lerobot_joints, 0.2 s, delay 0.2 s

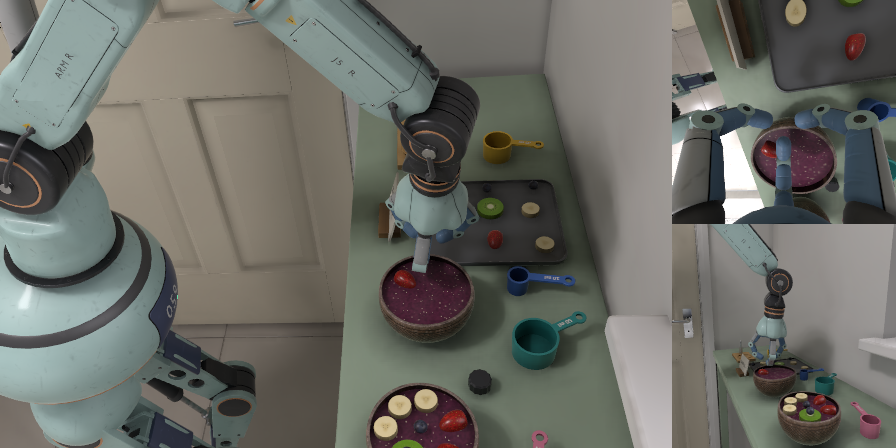R joints 12 29 100 16 50 25, 469 -56 936, -5 20 -98, 67 -72 -18, 28, tips 0 -22 132, 19 11 133, -20 11 132. Torso joints 281. Camera 389 -707 1641, -4 71 -70, 99 -5 -11
{"j1.pos": 12.2, "j2.pos": 28.8, "j3.pos": 100.4, "j4.pos": 16.1, "j5.pos": 49.9, "j6.pos": 24.6, "grip.pos": 20, "thumb_x.pos": 0.0, "thumb_y.pos": -22.3, "thumb_z.pos": 132.5, "index_x.pos": 19.1, "index_y.pos": 10.9, "index_z.pos": 132.7, "middle_x.pos": -19.7, "middle_y.pos": 10.8, "middle_z.pos": 132.5, "t1.pos": 280.9}

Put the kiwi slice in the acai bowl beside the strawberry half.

{"j1.pos": 1.3, "j2.pos": 34.5, "j3.pos": 88.0, "j4.pos": 8.8, "j5.pos": 51.8, "j6.pos": 41.8, "grip.pos": 20, "thumb_x.pos": 0.0, "thumb_y.pos": -21.8, "thumb_z.pos": 132.5, "index_x.pos": 19.3, "index_y.pos": 10.9, "index_z.pos": 132.6, "middle_x.pos": -19.7, "middle_y.pos": 11.1, "middle_z.pos": 132.5, "t1.pos": 280.9}
